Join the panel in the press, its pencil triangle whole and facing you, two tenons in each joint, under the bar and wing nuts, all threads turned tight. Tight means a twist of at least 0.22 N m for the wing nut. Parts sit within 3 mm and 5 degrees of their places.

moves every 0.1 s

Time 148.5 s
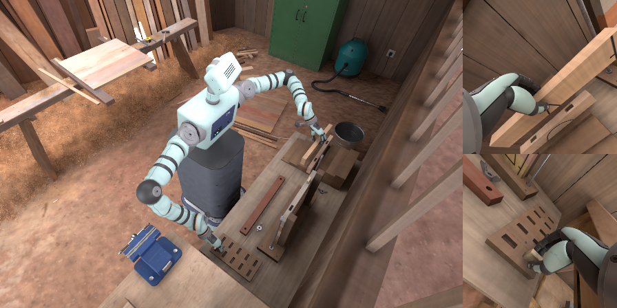C550 R484811362500600500581500442022t513523605i518556605m504557606e425705375 L618760491509599493419512558018t512467604i518438605m503437605e582719582

hold
L499498501
hold
Rt501507500i500494500m499494500
Rt501508500i500493500m499492500
hold
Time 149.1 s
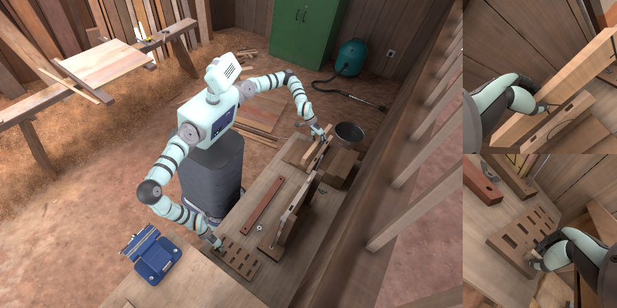C550 R485811362500600500581500442011t514528605i518551605m503551606e425705375 L618760492509599493419512558018t512467604i518438605m503437605e582719582

Rt500504500
L499498501
Rt499503499i500498500m501499499
Rt499505499i500497500m501498499
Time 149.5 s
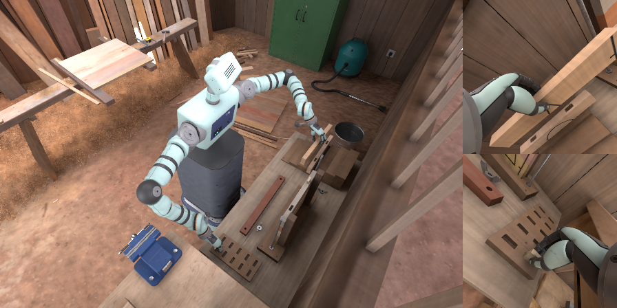C550 R485811362500600500581500442008t513530605i518550606m503550606e425705375 L618760492509599493419512558018t512467604i518438605m503437605e582719582

Rt499506498i500496499m501497498
Rt499507498i500495499
Rm500496498
Rt499508498
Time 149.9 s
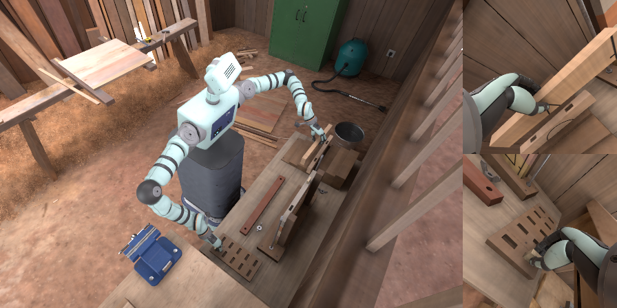C550 R485811362500600500581500442006t513530605i518549606m504549605e425705375 L618760492509599493419512558018t512467604i518438605m503437605e582719582

Rt499508497i500495498
hold
R500498501
R500493501
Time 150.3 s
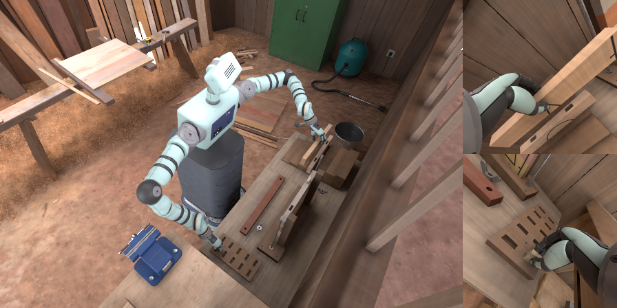C550 R485811362500600500581500442006t512530604i518548605m504549605e425705375 L618760492509599493419512558018t512467604i518438605m503437605e582719582

R499486501
R499476500
R501467501
R508461505
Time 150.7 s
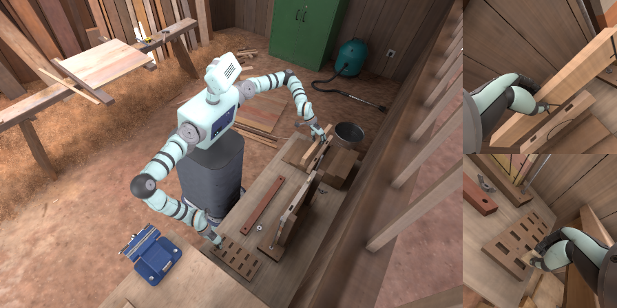C550 R485799363500600500581500442006t512530604i518548605m504549605e420699378 L618760492509599493419512558018t512467604i518438605m503437605e581719582

R517459509
R527461512
R534463515
R537464517
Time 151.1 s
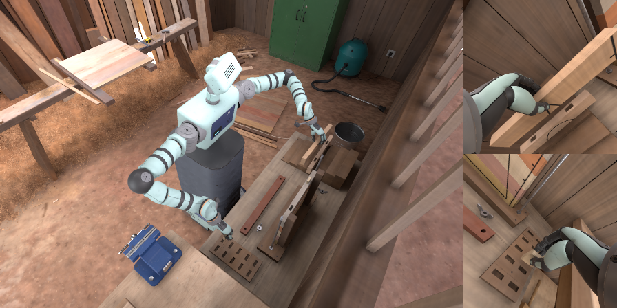C550 R498783368500600500581500442006t512530604i518548605m504549605e420693379 L618760492509599493419512558018t512467604i518438605m503437605e582719582

R538464517
R537464517
R537463517501500500500
R537463517
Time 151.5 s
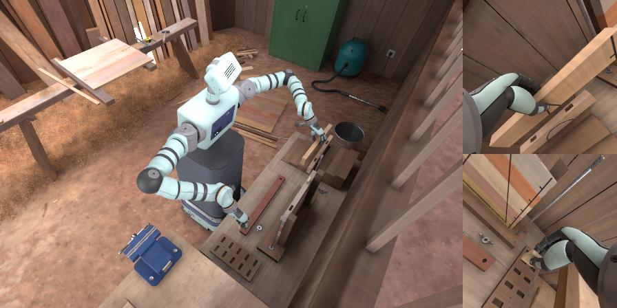C550 R515767375500600500581500442006t512530604i518548605m504549605e429689377 L618760492509599493419512558018t512467604i518438605m503437605e582719582

R537464517500500500500
R537464517
R537463517
R536463517e534480505
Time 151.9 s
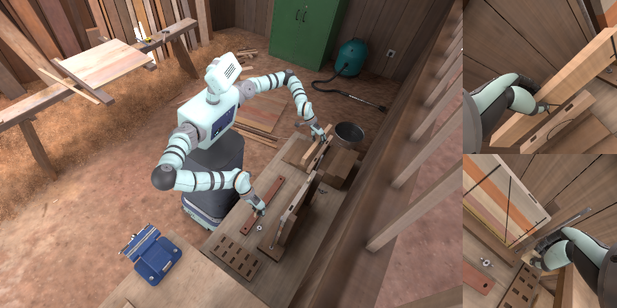C550 R532751382499600500581501442006t512530604i518548605m504549605e443683377 L618760492509599493419512558018t512467604i518438605m503437605e582719582

R536463517e536480508
R537464516e535481510
R537465515
R536473508
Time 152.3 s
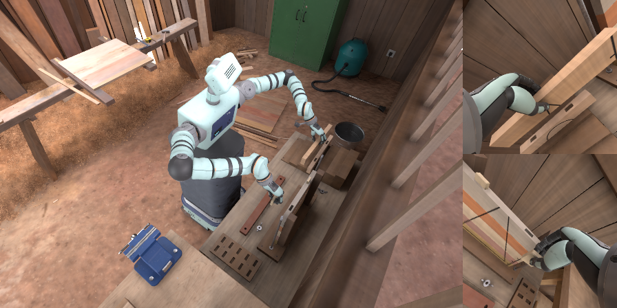C550 R549737389499600500581501442006t512530604i518548605m504549605e458674381 L618760492509599493419512558018t512467604i518438605m503437605e582719582

R536482500
R536491492
R533499487
R523505488
